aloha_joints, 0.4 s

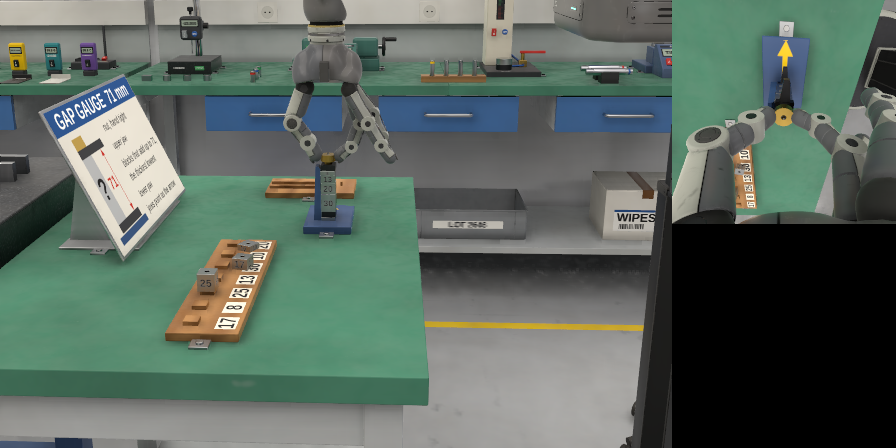R joints -29 55 -43 116 55 44 110, 521 -62 984, 0 0 -100, -100 2 0, 17, tips 0 -22 175, 30 95 176, 0 19 177, -30 103 173. Torso joints 979. Base. Camera 441 1365 1298, 5 -95 -30, -100 -5 -1
[-0.510, 0.963, -0.755, 2.033, 0.955, 0.773, 1.913, 0.11, 0.000, -0.022, 0.175, 0.030, 0.095, 0.176, 0.000, 0.019, 0.177, -0.030, 0.103, 0.173, 0.979, 0.000, 0.000, 0.000]

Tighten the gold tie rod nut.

[-0.603, 1.043, -0.869, 2.037, 1.042, 0.884, 2.421, 0.01, 0.000, 0.005, 0.162, 0.030, 0.095, 0.176, 0.000, -0.022, 0.154, -0.030, 0.108, 0.170, 0.979, 0.000, 0.000, 0.000]
